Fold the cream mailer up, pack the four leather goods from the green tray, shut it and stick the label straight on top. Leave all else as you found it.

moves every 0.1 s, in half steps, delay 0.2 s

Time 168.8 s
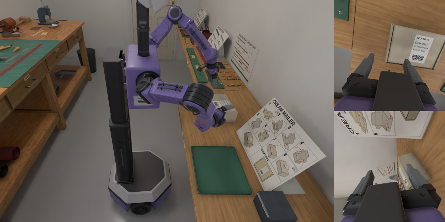C537 R600677483578515561482598497094e536602403 L589673565521598502514499401094e518573597

L484472589e457506558
L490486551502500504500e476504530
hold
hold
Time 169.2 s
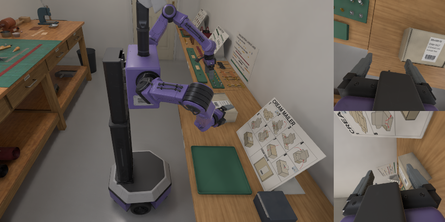C537 R600677483578515561483598497094e536602403 L585667583518598501514499401094e508573611

hold
hold
hold
hold
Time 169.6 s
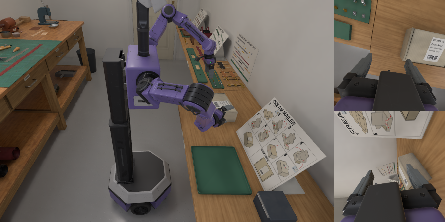C537 R600677483578515561482598497094e536602403 L585667584517598502514500401094e507573612

hold
hold
hold
hold
